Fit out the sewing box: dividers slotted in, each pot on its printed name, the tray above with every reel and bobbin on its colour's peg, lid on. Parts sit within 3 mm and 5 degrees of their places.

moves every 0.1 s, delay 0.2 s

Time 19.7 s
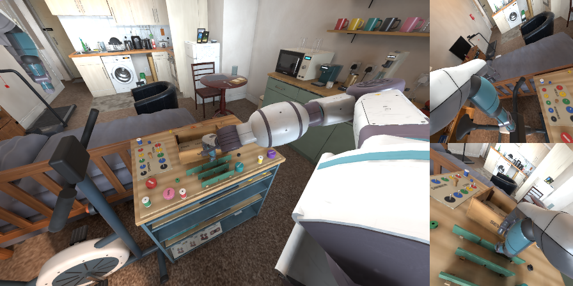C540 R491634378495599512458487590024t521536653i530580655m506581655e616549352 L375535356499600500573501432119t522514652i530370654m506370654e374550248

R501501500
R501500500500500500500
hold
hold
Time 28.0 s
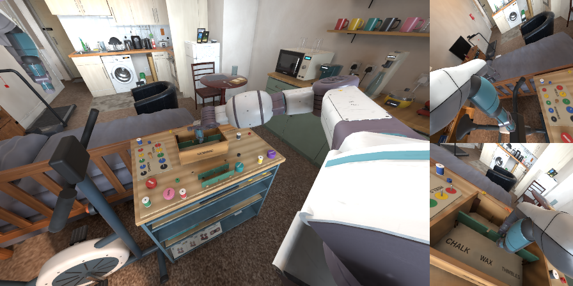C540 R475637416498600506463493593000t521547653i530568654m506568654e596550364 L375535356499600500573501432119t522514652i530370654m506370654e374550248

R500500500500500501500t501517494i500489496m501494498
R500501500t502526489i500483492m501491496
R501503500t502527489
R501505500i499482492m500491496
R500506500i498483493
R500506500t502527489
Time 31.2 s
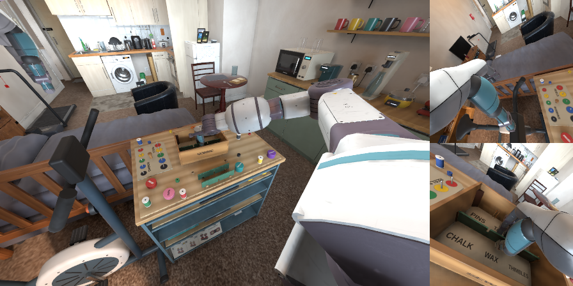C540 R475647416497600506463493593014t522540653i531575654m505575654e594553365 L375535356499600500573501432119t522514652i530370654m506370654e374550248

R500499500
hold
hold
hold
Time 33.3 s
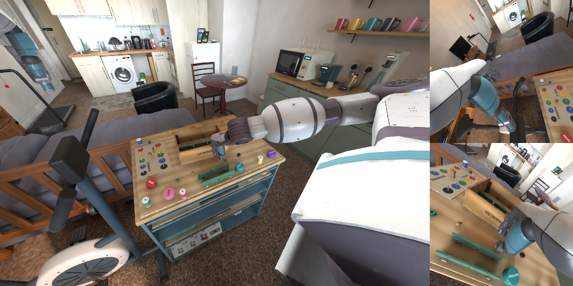C540 R503633375499600501457499590018t522539653i530577654m505578654e627546343 L375534356499600501573501432119t522514652i530370654m506370654e374549248

R502504497e500500499
R501502499e499501500
Re499500500
hold
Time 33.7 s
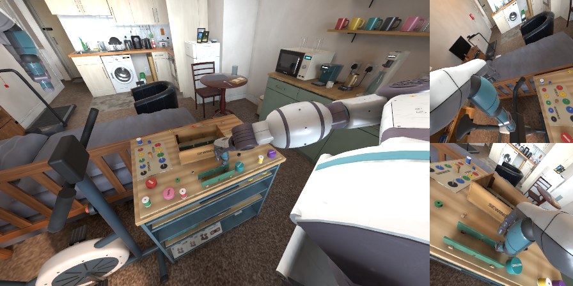C540 R506636371500600500457500590018t522539653i530577654m505578654e629546341 L375534356499600500573501432119t522514652i530370654m506370654e375549248

hold
hold
hold
R500507500500500499500t500501500i500499500m500498500
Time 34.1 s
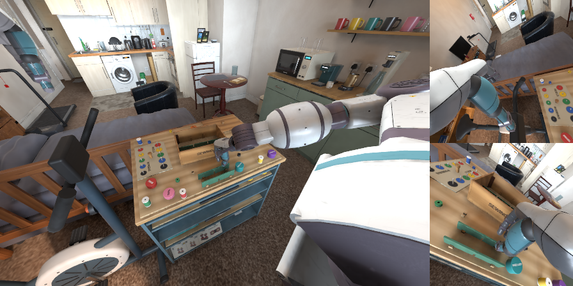C540 R506636371500600500457500590018t522539653i530577654m505578654e629546341 L375534356499600500573501432119t522514652i530370654m506370654e375549248

R500514500m500499500
R500519500t500505499i499497499m500498499
R500519501t500502500i500498500m500498500
R501516501t500503500i500496500m500495500
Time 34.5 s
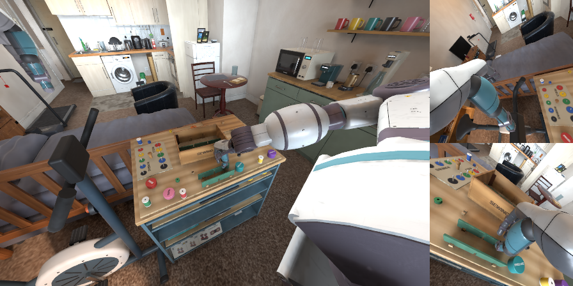C540 R506640371501600500457501590016t522540653i530576654m505577654e628546342 L375534356499600500573501432119t522514652i530370654m506370654e375549248

R501512500
R500506499500499500500t500502500i500496500m500495500
Rt500503500i500496500m500495500
R500500500500500500500i500496500m500495500
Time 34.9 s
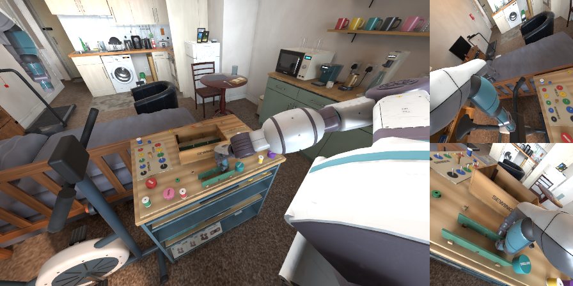C540 R506646371501600500457501590009t522543653i530572654m505572654e626547344 L375534356499600500573501432119t522514652i530370654m506370654e375549248

Rt499503500i500496500m500495500
Rt499498500i500496500m501500500
Rt500501500i500499500m501499500
Rt501505499i500498499m500498499
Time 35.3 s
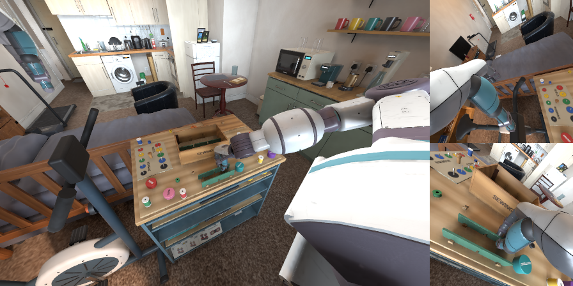C540 R506646371501600500456501590003t522545653i530568655m505568655e626547344 L375534356499600500573501432119t522514652i530370654m506370654e375549248

Rt501510497i499496498m500496498
Rt501511497i499495498m500496498
Rt501511497i499494498m500495498
Rt501510497
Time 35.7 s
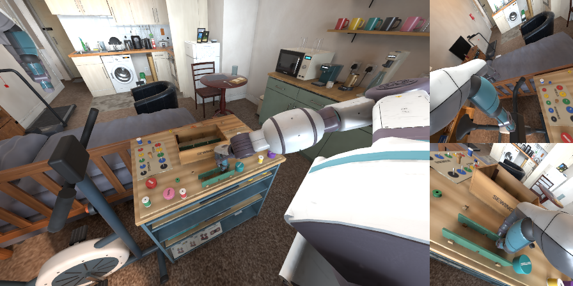C540 R506646371501600500456501590001t522546653i530567654m506568655e626547344 L375534356499600500573501432119t522514652i530370654m506370654e375549248

Ri500493498
hold
R500499500
R500491500
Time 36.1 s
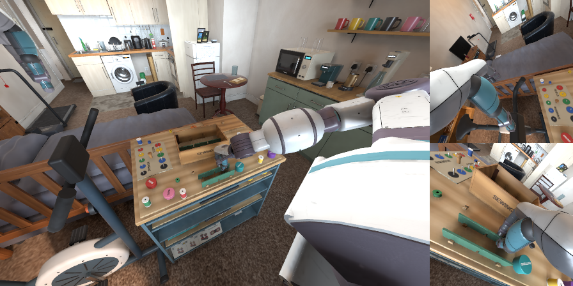C540 R506646371501600500456501590001t521546653i529567655m505568655e626547344 L375534356499600500573501432119t522514652i530370654m506370654e375549248

R500481500
R499469503
R498461507500499500500
R496463512500494500500e509500491 Le501500500
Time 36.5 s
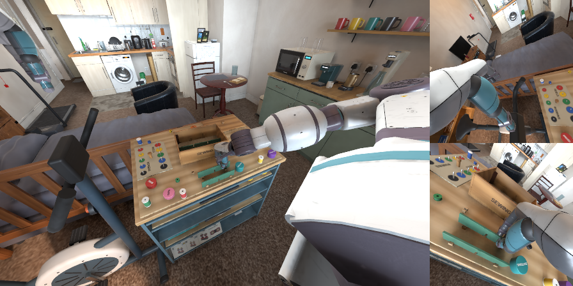C540 R506641371501600500456501590000t522546653i530567655m505567655e627547343 L375534356499600500573501432119t522514652i530370654m506370654e375549248

R494471516500489500500
R492475522500485500500
R492480525500483500500
R491482527500482500500
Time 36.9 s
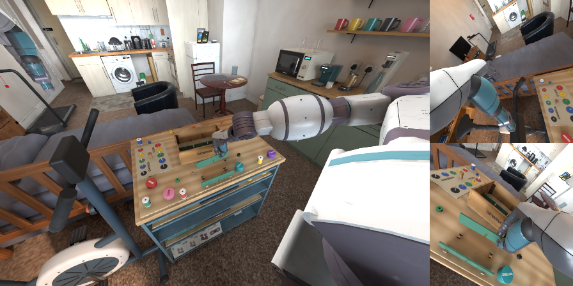C540 R504627377501600500447500585000t522546653i530567655m505567655e630546340 L375534356499600501573501432119t522514652i530370654m506370654e375550248

R490483528500482500500
R490484529500483501500
R490487530500483501500
R490489530500482501500
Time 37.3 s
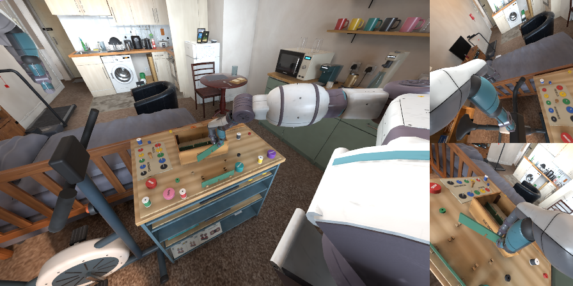C540 R500619388501600500426501567000t522546653i530567655m505567655e630546340 L375535356499600500573501432119t522514652i530370654m506370654e375550248

R489492530500482500500
R490494530500483500500
R489496530500483501500
R489499531500482501500
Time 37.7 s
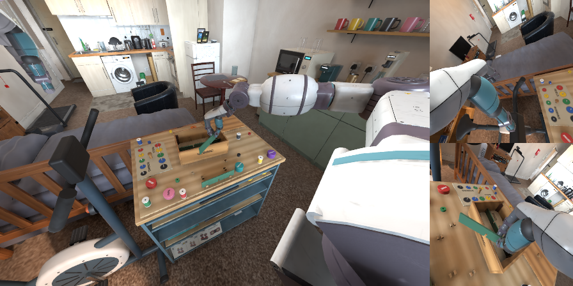C540 R495615401501600500411501546000t522546653i530567655m505567655e624545345 L375535356499600500573501432119t522514652i530370654m506370654e375550248

R489502531500482500500
R489504532500483500500
R489505532501483500500
R489506532501483500500e466500521
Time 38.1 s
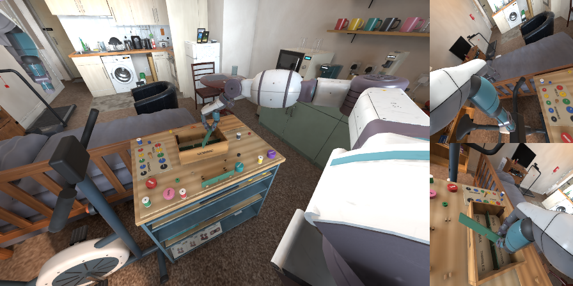C540 R490615414500600499402500521000t522546653i530567655m505567655e614546353 L375535356499600500573501432119t522514652i530370654m506370654e375550248

R489506530500483500500
R492503522500488500500
R495504513501493499500
R498501507501496499500
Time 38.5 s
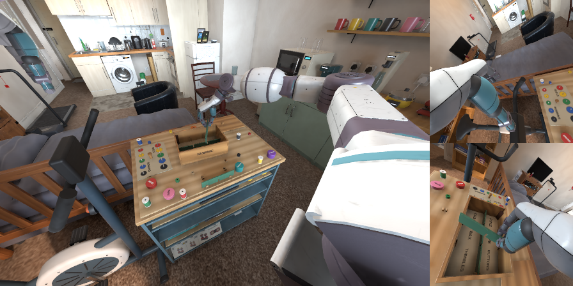C540 R486617427500600499400500496000t522546653i530567655m505567655e600547362 L375535356499600500573501432119t522514652i530370654m506370654e375550248

R499500503
R501500502500499500500
hold
hold
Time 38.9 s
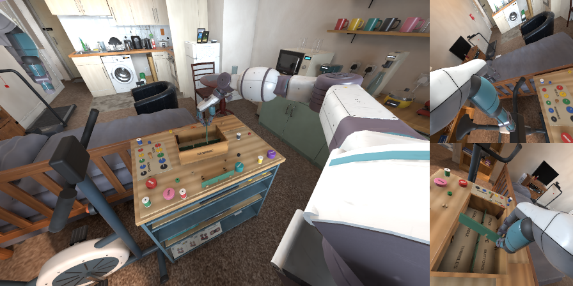C540 R485618430500600500400500491000t522546653i530567655m505567655e595548365 L375535356499600500573501432119t522514652i530370654m506370654e375550248

hold
hold
R499505500499498501500
R499511500498496502500
R499517500497496502500
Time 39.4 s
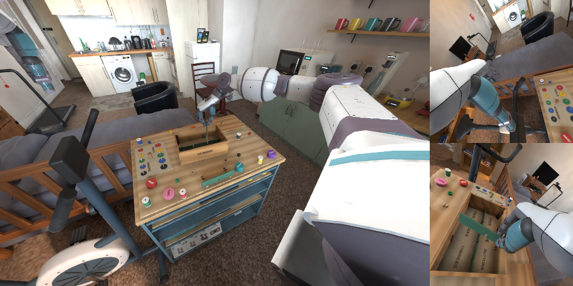C540 R485618430500600500400500490000t522546653i530567655m505567655e595548364 L375535356499600500573501432119t522514652i530370654m506370654e375550248

R499521501
R499525501499499501500
R499525500
R499520499500495500500e491503504
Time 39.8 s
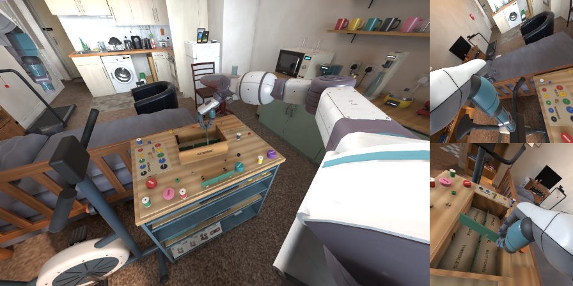C540 R484624430498600497401498485000t522546653i530567655m505567655e592550366 L375535356499600500573501432119t522514652i530370654m506370654e375550248

R497512499500491500500
R496506500500491500500
R497504500500493500500
R497502499500491500500
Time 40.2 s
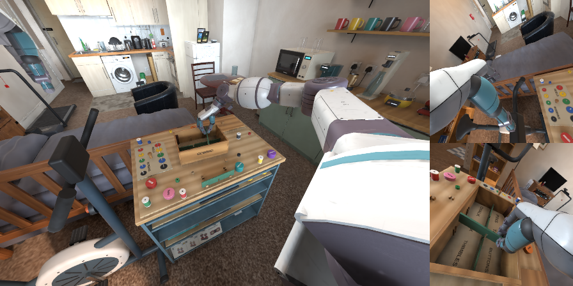C540 R483632430497600496402497478000t522546653i530567655m505567655e588552367 L375534356499600500573501432119t522514652i530370654m506370654e375550248

R497501499500489499500
R497501499500490499500
R497501499500494500500
R499500500
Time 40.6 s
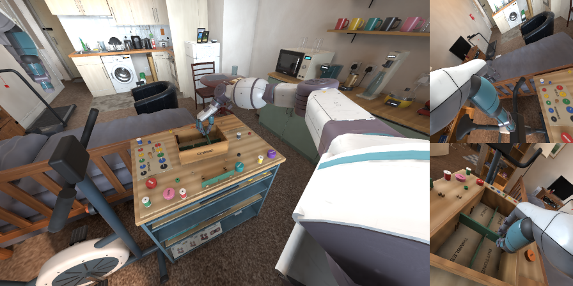C540 R482633430498600496406497465000t522546653i530567655m505567655e583553369 L375534356499600500573501432119t522514652i530370654m506370654e375550248

hold
hold
hold
hold
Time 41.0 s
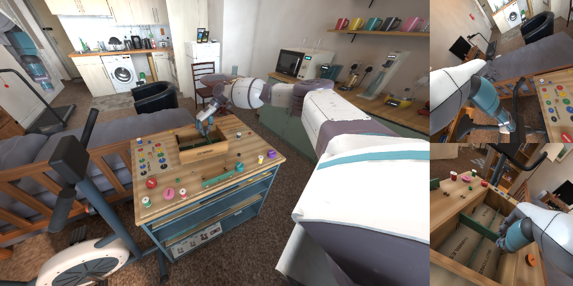C540 R482633429498600496408497460000t522546653i530567655m505567655e581554369 L375534356499600500573501432119t522514652i530370654m506370654e375550248

R502501500
R503501500
R502502500
R500503500
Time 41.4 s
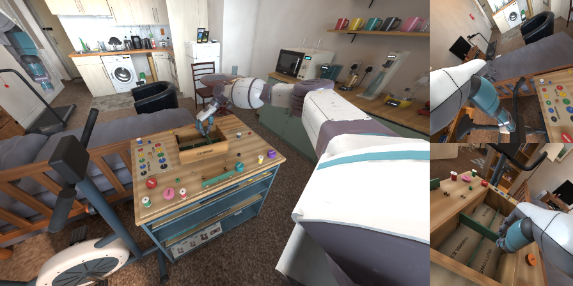C540 R482634429498600496408497460000t522546653i530567655m505567655e582554369 L375534356499600500573501432119t522514652i530370654m506370654e375550248

R498504499
R498504499501500501500
R499503500
R501503501500500500500
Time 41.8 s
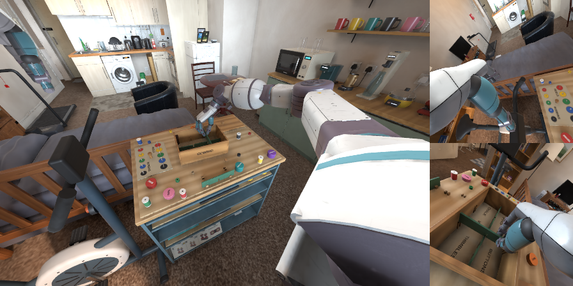C540 R482635429498600496408497460000t522546653i530567655m505567655e582554369 L375534356499600500573501432119t522514652i530370654m506370654e375550248

hold
hold
hold
hold
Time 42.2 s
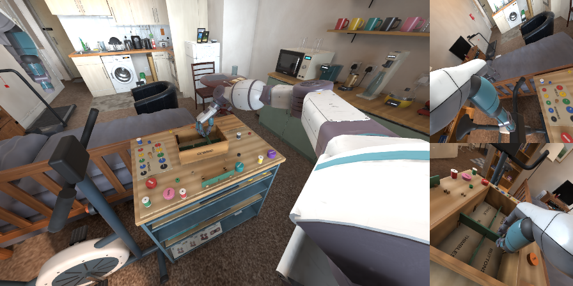C540 R482636429498600496408496460000t522546653i530567655m505567655e582555369 L375534356499600500573501432119t522514652i530370654m506370654e375550248

hold
Rt501516494i500488494m501494497
R499501500500500499500t503525490i499482491m501491495
R499503500t503526489i499481491
R499505500m501490495
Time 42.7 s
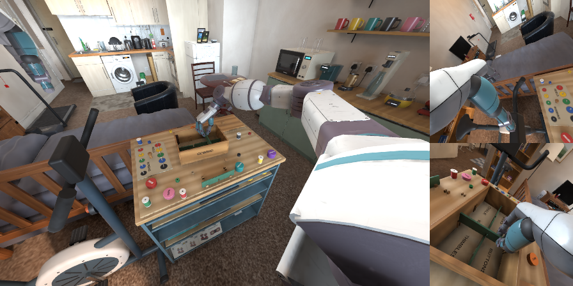C540 R482636429498600496408497460000t522547652i530567654m506567655e582555369 L375534356499600500573501432119t522514652i530370654m506370654e375550248

R500506500t503525490
R500506500
R500506500
R500506500
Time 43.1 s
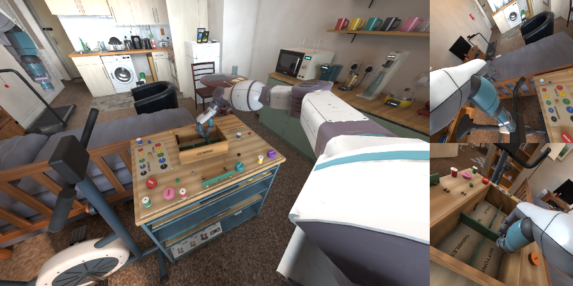C540 R482638429499600496408497460000t522547652i529567654m506566654e581555369 L375534356499600500573501432119t522514652i530370654m506370654e375550248

R499506500
R499505500
R500505500
R500506500
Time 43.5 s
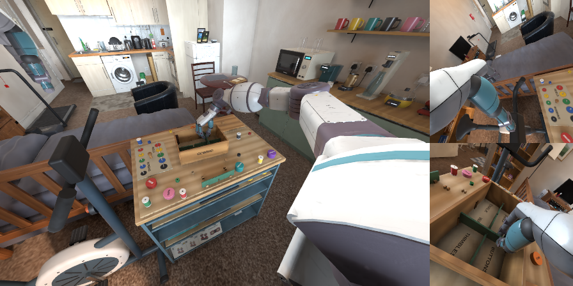C540 R482641429499600496408497460000t522547652i529567654m506566654e580557370 L375534356499600500573501432119t522514652i530370654m506370654e375550248

R500506500
R500506500
R500506500
R500506500e497499501
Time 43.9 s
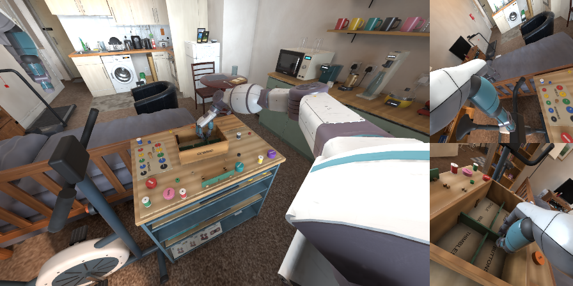C540 R482643429499600496408497460000t522547652i529567654m506566654e580557370 L375534356499600500573501432119t522514652i530370654m506370654e375550248

R500504500
hold
R500502500
hold
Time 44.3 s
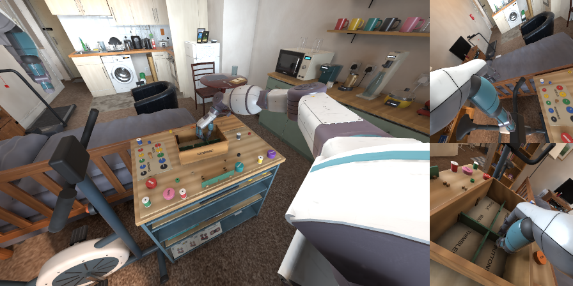C540 R482645429498600496408497460000t522547652i529567654m506566654e579558370 L375535356499600500573501432119t522514652i530370654m506370654e375550248

hold
R500500500
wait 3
Rt502515495i500488496m500494498
R500501500t500503499i500498499m500499499
Rt500499500i500501500m500501500
hold
Rt500499500i500501500m500501500
Rm500501500
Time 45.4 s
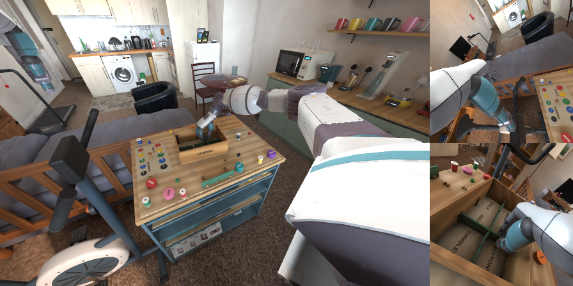C540 R482645429499600496408497460002t521546653i529568654m506567654e579558370 L375535356499600500573501432119t522514652i530370654m506370654e375550248

Rt500496500i500504500m500504500
hold
hold
Rt500499500i500502500m500504500
Ri501502500
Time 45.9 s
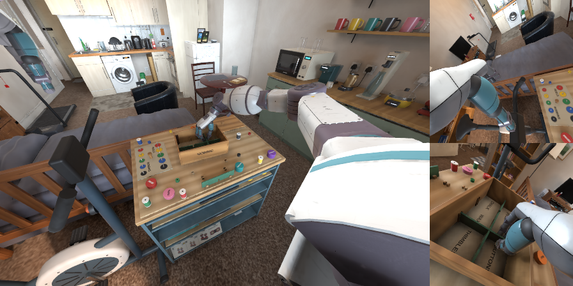C540 R482646429499600496408497460009t521542653i529572654m506571655e579558370 L375535356499600500573501432119t522514652i530370654m506370654e375550248

hold
hold
R500499500t500500501
hold
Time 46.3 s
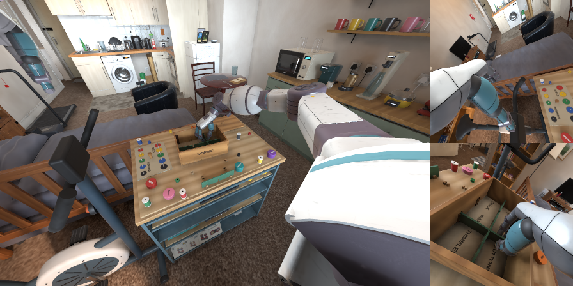C540 R482645429499600496408497460013t521541653i529574654m506575655e579558370 L375535356499600500573501432119t522514652i530370654m506370654e375550248

hold
hold
R500491500
R500479500
R500465498
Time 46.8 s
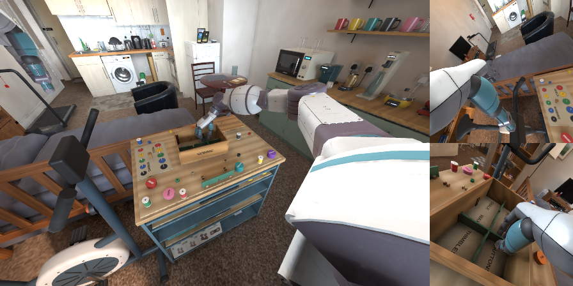C540 R482645429499600496408497460013t521541654i530574654m506575655e579558370 L375535356499600500573501432119t522514652i530370654m506370654e375550248

R501456495500499500500
R501459489500496500500e510484498
R502471483500492500500t500499500i500502500m500501500
R502482479500487499500t500497500i500503500m500502500
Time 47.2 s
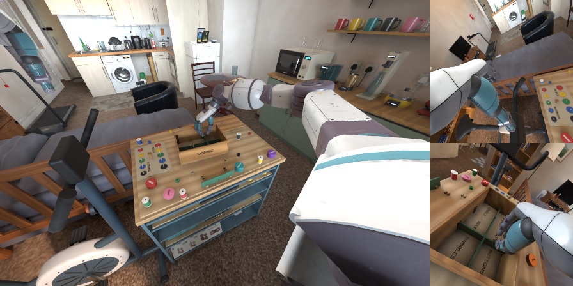C540 R482632429499600496408497460013t521541654i530574654m506575655e583554369 L375535356499600500573501432119t522514652i530370654m506370654e375550248

R503489476500484499500m500502500
R503492473499482500500
R504493470499482500500
R504495468500482499500
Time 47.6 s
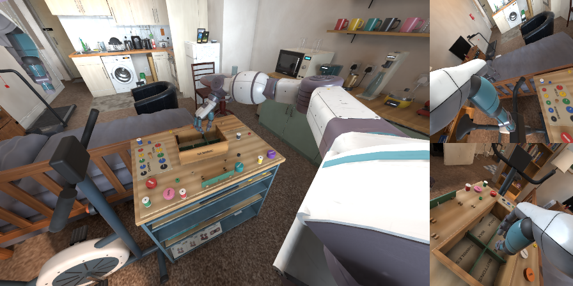C540 R483623420500600497417498445017t521539654i530577654m506576655e586550368 L375535356499600500573501432119t522514652i530370654m506370654e375550248

R504496468500482499500
R503497468499481500500e502497499
R504499469499481500500e499497501
R504501469499482499500e500498500
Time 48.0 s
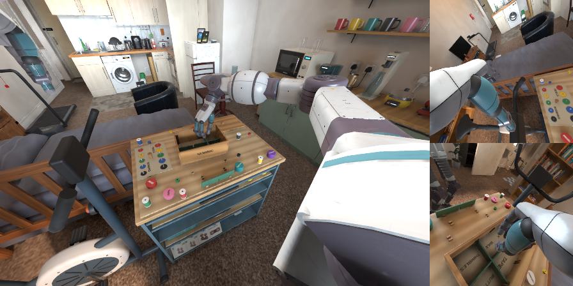C540 R485620407500600498434499425019t521538654i530577654m506577655e588550367 L375535356499600500573501432119t522514652i530370654m506370654e375550248

R504503469500482499500
R504503469500482500500
R504505469499482500500
R504507470499482500500
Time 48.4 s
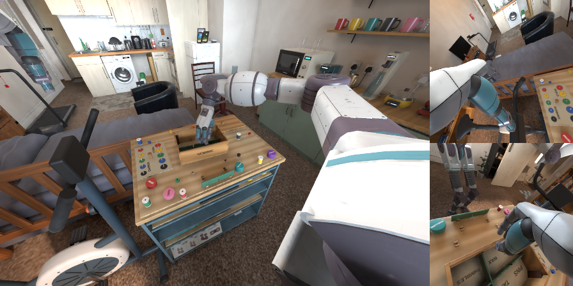C540 R487620393501600499457499410019t521538654i530577654m506577655e589549367 L375535356499600500573501432119t522514652i530370654m506370654e375550248

R503509470500482499500
R504511470500482499500
R504511470499482500500
R504512471499482500500e495501502
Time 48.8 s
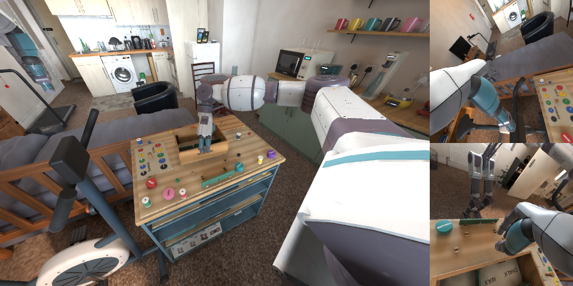C540 R488623380501600499483500401019t521538654i530577654m506577655e589550367 L375535356499600500573501432119t522514652i530370654m506370654e375550248

R504514471500482500500e492501503
R503514471500482500500
R503514470500482500500
R504514471500482500500
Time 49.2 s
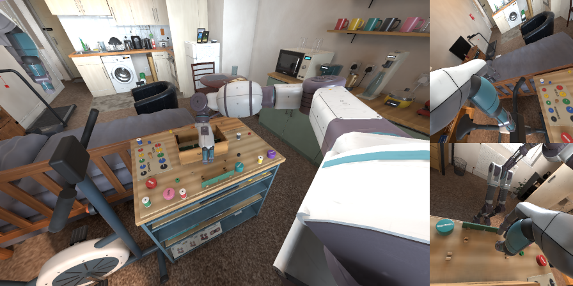C540 R490628368501600500510500401019t521538654i530577654m506577655e587551368 L375535356499600500573501432119t522514652i530370654m506370654e375550248

R505513472500483500500
R503509479499488500500
R502506486499492499500
R501504492500495499500
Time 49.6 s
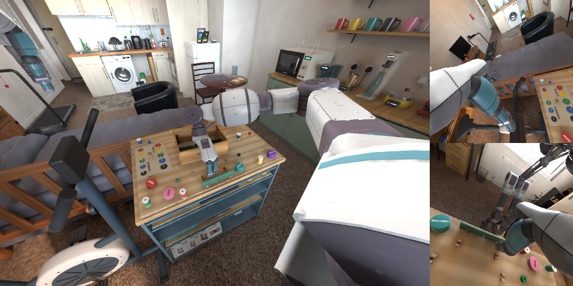C540 R492634355500600500536500407019t521538654i530577654m506577655e584553368 L375535356499600500573501432119t522514652i530370654m506370654e375550248

R500503496
R500501499
hold
hold
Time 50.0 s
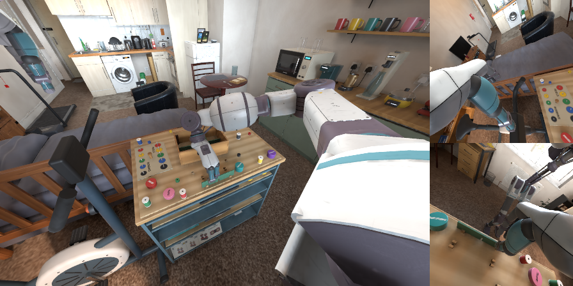C540 R493636351501600500544500410019t521538654i530577654m506577655e583554369 L375535356499600500573501432119t522514652i530370654m506370654e375550248

hold
hold
R500507500t500502500i500498500m500498500
R500514500499500501500t501505499i500499500
R501519501t500502500e496502501
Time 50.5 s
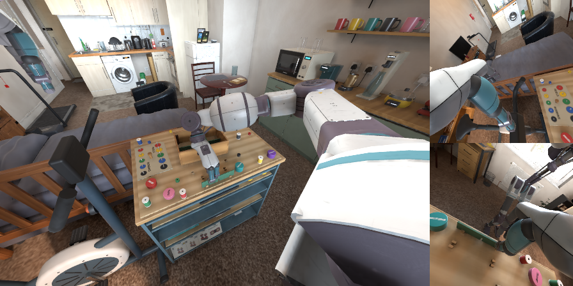C540 R493636351501600500543500410019t521538654i530577654m506577655e583554369 L375535356499600500573501432119t522514652i530370654m506370654e375550248

R501519501t500503500
R500516500t500505499i500497499m500498499
R500512499t500503500i500498500m500497500
R500507500t500505500i500496500m500495500
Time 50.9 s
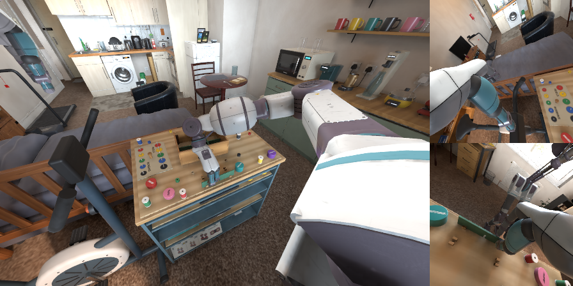C540 R493644351500600499543499410014t521542653i530576654m506575655e582555369 L375535356499600500573501432119t522514652i530370654m506370654e375550248

hold
R500500500t500504500i500496500m500495500
Rt500505500i500496500m500498500
Rt500499500m500500499
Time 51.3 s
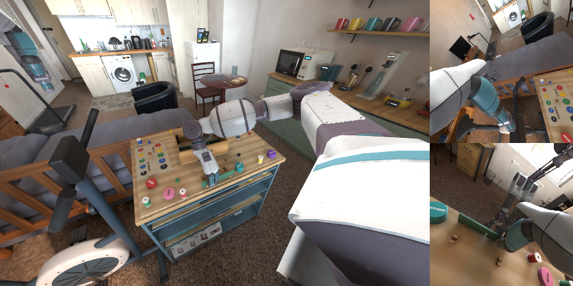C540 R493646351500600499543499410005t522547653i530572654m506571655e581557369 L375534356499600500573501432119t522514652i530370654m506370654e375550248

Ri500496500m500500499
Rt500505498i500499499m500497499
Rt501511497i500497499m500496499
Rt501515496i500496498m500495499
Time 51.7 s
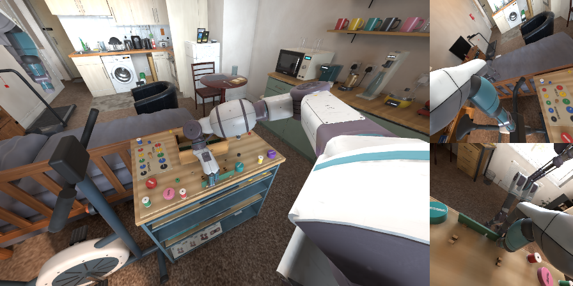C540 R493646351500600499544499410004t522546654i530569655m506570654e581556369 L375534356499600500573501432119t522514652i530370654m506370654e375550248

Rt501513496i500494498
Rm501495498
Rt501511497
hold
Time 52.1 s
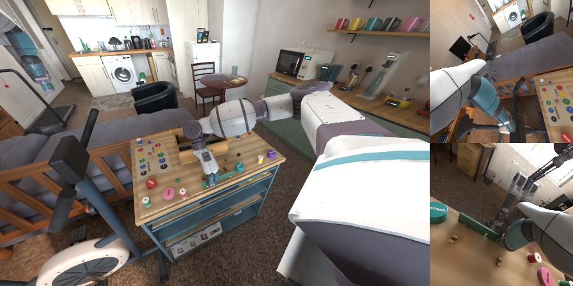C540 R493646351500600499544499410000t522549653i530570654m506570655e581556369 L375534356499600500573501432119t522514652i530370654m506370654e375550248

R500498500
R500490500
R499481502
R496475509500505500500
R492473517500511500500
